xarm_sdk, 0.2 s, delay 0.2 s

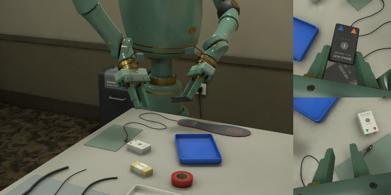R 213 -443 103, 57 -25 -78, -19 -97 16, 28. L 291 -281 105, -14 -66 -74, -76 55 -35, 41. Camera 958 -1458 541, -55 77 -31, 81 58 0
right.set_servo_cartesian([212.8, -442.5, 103.1, 168.1, -36.8, -3.9])
right.set_gripper_position(214)
left.set_servo_cartesian([291.3, -281.4, 104.6, -154.7, -35.3, -141.5])
left.set_gripper_position(319)

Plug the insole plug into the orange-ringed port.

right.set_servo_cartesian([209.3, -464.8, 91.1, 171.8, -36.5, -22.8])
left.set_servo_cartesian([291.3, -281.4, 104.7, -154.5, -35.4, -141.6])
left.set_gripper_position(243)
